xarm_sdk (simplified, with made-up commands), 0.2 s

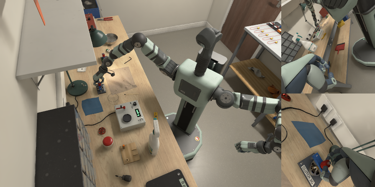R 416 -579 59, 0 0 -100, 93 -36 0, 6, tips 14 27 91, 19 53 93, 6 38 59, -9 35 53. L 249 429 115, -1 0 -100, -34 94 0, 6, tips 14 -26 90, 15 -53 92, 5 -36 63, -9 -34 56. Base. Camera 924 238 1115, -48 -39 -79, -65 76 2
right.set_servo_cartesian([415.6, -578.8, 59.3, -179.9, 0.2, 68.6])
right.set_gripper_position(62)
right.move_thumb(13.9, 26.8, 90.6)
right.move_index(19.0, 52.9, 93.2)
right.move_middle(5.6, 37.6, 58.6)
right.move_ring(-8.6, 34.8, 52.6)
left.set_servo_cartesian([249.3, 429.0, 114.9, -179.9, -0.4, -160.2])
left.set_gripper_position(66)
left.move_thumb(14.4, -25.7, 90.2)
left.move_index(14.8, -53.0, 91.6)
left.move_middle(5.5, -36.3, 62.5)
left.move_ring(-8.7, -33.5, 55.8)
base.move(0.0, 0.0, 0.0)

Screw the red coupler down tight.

right.set_servo_cartesian([415.0, -578.1, 58.7, -179.8, 0.2, 68.6])
right.set_gripper_position(0)
right.move_thumb(18.1, 36.0, 85.7)
right.move_index(18.0, 42.1, 87.2)
right.move_middle(5.7, 37.6, 57.9)
right.move_ring(-8.6, 34.8, 52.7)
left.set_servo_cartesian([249.2, 429.1, 115.0, -180.0, -0.3, -160.2])
left.set_gripper_position(61)
left.move_thumb(14.0, -25.7, 90.4)
left.move_index(14.4, -52.7, 91.6)
left.move_middle(5.5, -36.3, 62.0)
left.move_ring(-8.8, -33.5, 55.9)
base.move(-0.1, -0.1, 0.0)
